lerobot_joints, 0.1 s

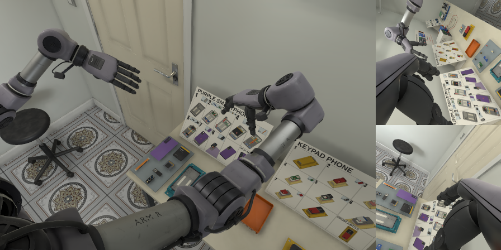R joints 49 14 55 -132 99 102, 619 -192 474, 0 2 -100, 20 98 2, 96, tips 15 -12 123, 26 106 124, 5 106 125, -16 106 122, -40 102 103. L joints 12 33 117 -114 78 108, 469 190 519, 57 -1 -82, -10 99 -8, 96, tips 15 12 123, 26 -105 124, 5 -106 125, -16 -106 122, -40 -102 103. Torso joints 754. Base. Camera 142 -369 1021, 50 41 -76, 64 -77 1
{"right_j1.pos": 49.2, "right_j2.pos": 13.5, "right_j3.pos": 54.5, "right_j4.pos": -132.1, "right_j5.pos": 99.3, "right_j6.pos": 101.9, "right_grip.pos": 100, "right_thumb_x.pos": 15.1, "right_thumb_y.pos": -12.1, "right_thumb_z.pos": 123.1, "right_index_x.pos": 25.9, "right_index_y.pos": 105.5, "right_index_z.pos": 124.4, "right_middle_x.pos": 5.0, "right_middle_y.pos": 106.3, "right_middle_z.pos": 125.3, "right_ring_x.pos": -16.1, "right_ring_y.pos": 106.2, "right_ring_z.pos": 121.7, "right_little_x.pos": -39.7, "right_little_y.pos": 102.1, "right_little_z.pos": 103.2, "left_j1.pos": 12.3, "left_j2.pos": 32.8, "left_j3.pos": 117.5, "left_j4.pos": -114.4, "left_j5.pos": 77.9, "left_j6.pos": 108.1, "left_grip.pos": 100, "left_thumb_x.pos": 15.1, "left_thumb_y.pos": 12.0, "left_thumb_z.pos": 123.1, "left_index_x.pos": 25.9, "left_index_y.pos": -105.5, "left_index_z.pos": 124.4, "left_middle_x.pos": 5.0, "left_middle_y.pos": -106.2, "left_middle_z.pos": 125.3, "left_ring_x.pos": -16.1, "left_ring_y.pos": -106.4, "left_ring_z.pos": 121.7, "left_little_x.pos": -39.7, "left_little_y.pos": -102.1, "left_little_z.pos": 103.2, "t1.pos": 754.0, "forward.pos": 0.0, "left.pos": 0.0, "turn_left.pos": 0.0}

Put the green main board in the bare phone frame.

{"right_j1.pos": 49.1, "right_j2.pos": 13.5, "right_j3.pos": 54.5, "right_j4.pos": -132.1, "right_j5.pos": 99.2, "right_j6.pos": 101.8, "right_grip.pos": 100, "right_thumb_x.pos": 15.0, "right_thumb_y.pos": -11.9, "right_thumb_z.pos": 123.1, "right_index_x.pos": 25.9, "right_index_y.pos": 105.4, "right_index_z.pos": 124.4, "right_middle_x.pos": 5.0, "right_middle_y.pos": 106.2, "right_middle_z.pos": 125.3, "right_ring_x.pos": -16.1, "right_ring_y.pos": 106.2, "right_ring_z.pos": 121.8, "right_little_x.pos": -39.7, "right_little_y.pos": 102.0, "right_little_z.pos": 103.2, "left_j1.pos": 12.3, "left_j2.pos": 32.8, "left_j3.pos": 117.5, "left_j4.pos": -114.4, "left_j5.pos": 77.9, "left_j6.pos": 108.1, "left_grip.pos": 100, "left_thumb_x.pos": 15.0, "left_thumb_y.pos": 11.9, "left_thumb_z.pos": 123.1, "left_index_x.pos": 25.9, "left_index_y.pos": -105.4, "left_index_z.pos": 124.4, "left_middle_x.pos": 5.0, "left_middle_y.pos": -106.2, "left_middle_z.pos": 125.3, "left_ring_x.pos": -16.1, "left_ring_y.pos": -106.4, "left_ring_z.pos": 121.7, "left_little_x.pos": -39.7, "left_little_y.pos": -102.0, "left_little_z.pos": 103.2, "t1.pos": 754.0, "forward.pos": 0.0, "left.pos": -0.1, "turn_left.pos": 0.0}
